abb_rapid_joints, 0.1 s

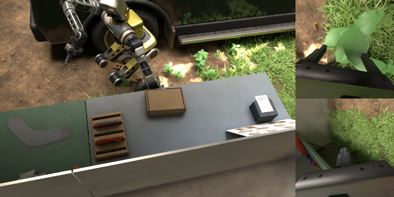R joints 125 7 -106 99 80 -74 4, 492 35 773, 67 0 -74, -74 0 -67, 0. L joints 5 54 -123 87 -19 -43 42, -110 363 204, -12 13 -98, 99 12 -10, 109. Torso joints 70. Base. Camera 737 1195 2146, -33 -38 -87, -81 59 5
T_ROB_R: MoveAbsJ [124.6,7.4,-106.2,98.9,79.9,-74.4,3.9], vmax, fine, tool0;
T_ROB_R: g_MoveTo 0.0;
T_ROB_L: MoveAbsJ [4.6,53.5,-123.3,87.3,-18.9,-43.1,42.2], vmax, fine, tool0;
T_ROB_L: g_MoveTo 109.3;
Set_torso [70.2];
Set_base [0.0,0.0,0.0];

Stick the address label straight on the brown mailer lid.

T_ROB_R: MoveAbsJ [124.7,7.1,-106.1,98.7,80.0,-74.5,3.8], vmax, fine, tool0;
T_ROB_R: g_MoveTo 0.4;
T_ROB_L: MoveAbsJ [5.7,51.9,-123.8,84.6,-14.9,-39.9,39.9], vmax, fine, tool0;
T_ROB_L: g_MoveTo 110.0;
Set_torso [69.4];
Set_base [0.1,0.0,0.0];
